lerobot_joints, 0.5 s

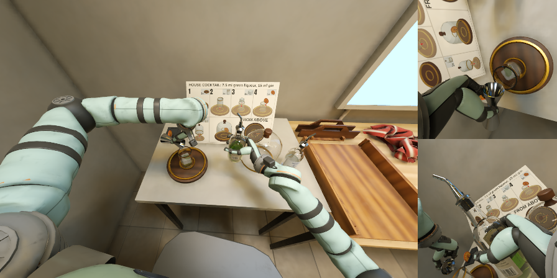R joints 22 26 -34 120 35 -35 102, 444 24 183, 7 99 -12, 100 -7 1, 34, tips 11 15 105, 16 71 107, 3 52 106. L joints 79 55 -73 112 112 -133 81, 446 235 148, -27 72 -64, -79 22 57, 7, tips 14 -26 104, 13 -52 105, 6 -38 53. Torso joints 277. Base. Head 13 43. Camera 121 17 563, 65 16 -75, 22 -98 -2
{"right_j1.pos": 21.9, "right_j2.pos": 26.2, "right_j3.pos": -33.9, "right_j4.pos": 120.1, "right_j5.pos": 34.6, "right_j6.pos": -34.8, "right_j7.pos": 101.9, "right_grip.pos": 42, "right_thumb_x.pos": 11.3, "right_thumb_y.pos": 14.6, "right_thumb_z.pos": 105.1, "right_index_x.pos": 16.5, "right_index_y.pos": 70.7, "right_index_z.pos": 107.5, "right_middle_x.pos": 3.2, "right_middle_y.pos": 51.6, "right_middle_z.pos": 105.9, "left_j1.pos": 79.0, "left_j2.pos": 54.9, "left_j3.pos": -73.2, "left_j4.pos": 111.8, "left_j5.pos": 111.5, "left_j6.pos": -133.1, "left_j7.pos": 81.3, "left_grip.pos": 8, "left_thumb_x.pos": 13.5, "left_thumb_y.pos": -25.7, "left_thumb_z.pos": 104.0, "left_index_x.pos": 12.9, "left_index_y.pos": -51.9, "left_index_z.pos": 105.2, "left_middle_x.pos": 5.5, "left_middle_y.pos": -37.7, "left_middle_z.pos": 52.9, "t1.pos": 277.3, "forward.pos": 0.0, "left.pos": 0.0, "turn_left.pos": 0.0, "pan.pos": 12.5, "tilt.pos": 43.0}

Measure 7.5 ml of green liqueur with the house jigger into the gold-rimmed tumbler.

{"right_j1.pos": 14.8, "right_j2.pos": 11.4, "right_j3.pos": -38.5, "right_j4.pos": 104.4, "right_j5.pos": 18.5, "right_j6.pos": -22.4, "right_j7.pos": 92.9, "right_grip.pos": 24, "right_thumb_x.pos": 15.3, "right_thumb_y.pos": 44.6, "right_thumb_z.pos": 99.1, "right_index_x.pos": 17.0, "right_index_y.pos": 57.5, "right_index_z.pos": 107.6, "right_middle_x.pos": 3.8, "right_middle_y.pos": 41.2, "right_middle_z.pos": 102.2, "left_j1.pos": 60.4, "left_j2.pos": 65.6, "left_j3.pos": -46.5, "left_j4.pos": 106.2, "left_j5.pos": 117.5, "left_j6.pos": -105.1, "left_j7.pos": 47.8, "left_grip.pos": 0, "left_thumb_x.pos": 14.6, "left_thumb_y.pos": -38.8, "left_thumb_z.pos": 100.0, "left_index_x.pos": 15.0, "left_index_y.pos": -39.1, "left_index_z.pos": 101.0, "left_middle_x.pos": 5.5, "left_middle_y.pos": -37.2, "left_middle_z.pos": 53.6, "t1.pos": 277.4, "forward.pos": 0.0, "left.pos": 0.0, "turn_left.pos": 0.0, "pan.pos": 12.4, "tilt.pos": 43.0}
